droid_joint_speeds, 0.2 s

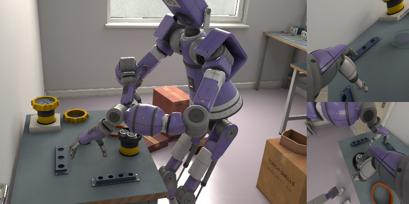R joints 56 18 -45 123 53 -97 45, 336 55 163, -47 20 -86, 77 58 -28, 18, tips 15 22 125, 15 66 126, 7 44 74, -10 40 66. L joints 67 37 -54 87 47 -54 19, 587 141 62, 1 -6 -100, -92 38 -3, 96, tips 15 15 121, 21 -108 123, 4 -109 124, -13 -109 120. Torso joints 465. Base. Camera 880 1245 794, -42 -82 -40, -90 43 6

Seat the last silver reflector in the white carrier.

[0.15, -0.01, -0.04, -0.31, 0.37, 0.14, -0.77, 0.92, 0.003, 0.011, -0.002, 0.000, 0.005, -0.002, 0.000, 0.000, 0.000, 0.000, 0.000, 0.000, 0.00, 0.00, 0.00, 0.00, 0.00, 0.00, 0.00, 0.00, 0.000, 0.000, 0.000, 0.000, 0.000, 0.000, 0.000, 0.000, 0.000, 0.000, 0.000, 0.000, 0.000, 0.000, 0.000, 0.00]
